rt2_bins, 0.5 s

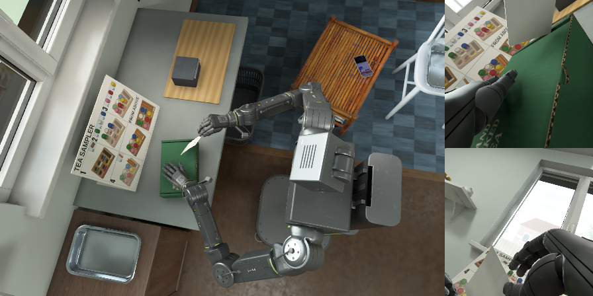R 487 -162 990, 74 51 -45, 44 14 89, 15, tips 13 26 104, 20 53 105, 5 53 105, -9 34 55, -18 33 49. L 564 8 864, 22 -7 -97, -81 54 -22, 25, tips 47 -87 62, 20 -120 81, 0 -130 85, -16 -121 82, -34 -103 71. Base. Camera 222 199 2095, 15 -27 -95, -98 -19 -10

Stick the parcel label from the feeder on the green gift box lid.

0 123 120 134 128 127 128 208 128 128 129 128 128 128 128 128 128 128 128 128 128 128 128 98 123 128 128 128 128 225 128 128 128 129 129 128 127 128 129 129 128 129 128 128 128 128 128 128
